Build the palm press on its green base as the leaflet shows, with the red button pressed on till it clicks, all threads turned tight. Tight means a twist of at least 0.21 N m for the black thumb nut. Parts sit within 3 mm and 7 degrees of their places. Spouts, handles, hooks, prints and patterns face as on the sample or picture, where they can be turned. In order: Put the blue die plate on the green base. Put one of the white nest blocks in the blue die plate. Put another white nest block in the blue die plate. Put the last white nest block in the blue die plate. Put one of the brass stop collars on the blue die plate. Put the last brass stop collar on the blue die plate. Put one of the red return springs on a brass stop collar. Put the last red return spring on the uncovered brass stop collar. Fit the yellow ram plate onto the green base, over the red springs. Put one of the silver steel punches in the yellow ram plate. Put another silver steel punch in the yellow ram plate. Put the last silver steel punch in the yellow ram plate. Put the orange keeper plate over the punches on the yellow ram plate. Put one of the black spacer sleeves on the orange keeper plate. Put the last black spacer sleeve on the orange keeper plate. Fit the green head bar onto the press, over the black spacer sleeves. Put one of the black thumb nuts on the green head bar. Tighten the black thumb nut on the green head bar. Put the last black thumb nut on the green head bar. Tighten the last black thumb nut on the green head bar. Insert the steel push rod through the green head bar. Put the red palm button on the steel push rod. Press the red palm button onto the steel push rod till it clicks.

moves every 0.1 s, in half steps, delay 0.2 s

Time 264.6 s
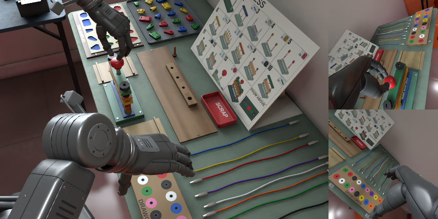C548 R497632329500600500586500551096t515488623i521606624m504606625r487607622l472604602e450600244 L468643434500600500408500540011t516466623i523440624m506439624r490460563l479461557e387588495

Lt499499501i500503501m500503501
L497498501t500496500i500505500m500504500
Lt500496500i500506500m500505500
Lt500496500i500506500m500505500
Lt500496500i500505500m500505500
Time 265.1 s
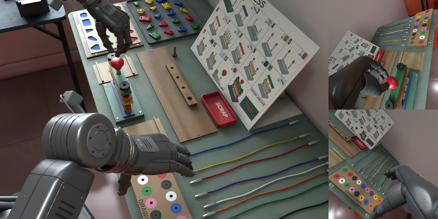C548 R497632329500600500586500551096t515488623i521606624m504606625r487607622l472604602e450600244 L468642434500600500408500540006t515465624i523444626m506443625r490460566l478461560e387587495

L498494499t500504500i500493499m500494500
L497482501t500511500i500487499m500487500
L496466502t500516500i501481500m500482500
L490446508t500518500i500480500m500482500
L477432516t500515500i500484500m500486500
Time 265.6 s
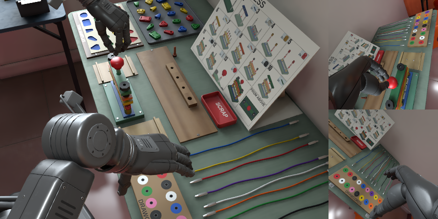C548 R497632329500600500586500551096t515488623i521606624m504606625r487607622l472604602e450600244 L468639434500600500408500540014t515468624i524440625m506438625r490460566l478461560e386587494

L457432531m500491500
L444442542
L439452545
L447462541
L461472529
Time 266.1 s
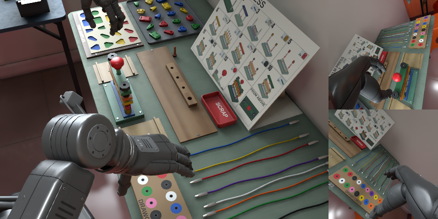C548 R497632329500600500586500551096t515488623i521606624m504606625r487607622l472604602e450600244 L459623441500600500408501540049t515485624i524421625m506421625r490460566l478461560e373591497

L476482517
L490490508
hold
hold
hold
